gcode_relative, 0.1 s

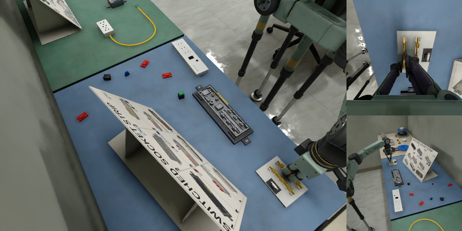R 464 579 37, 0 0 -100, 97 24 0, 4. Base. Camera 825 627 632, -14 -49 -86, -95 31 -2

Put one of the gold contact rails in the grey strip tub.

G91 G1 X0.0 Y0.0 Z2.5 A0.0 B0.0 C0.0 S0.2
